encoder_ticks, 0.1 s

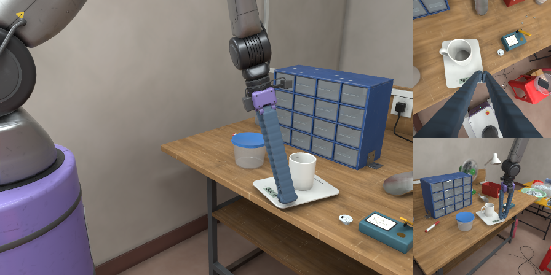R joints 3 44 121 -70 14 97, 672 -131 53, 15 -24 -96, -54 -83 13, 0. Torso joints 197. Camera -43 -673 569, 58 73 -37, 78 -63 -2
2085,2549,3428,1254,2210,3147,0,197

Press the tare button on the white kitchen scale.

2084,2553,3429,1237,2209,3166,0,197
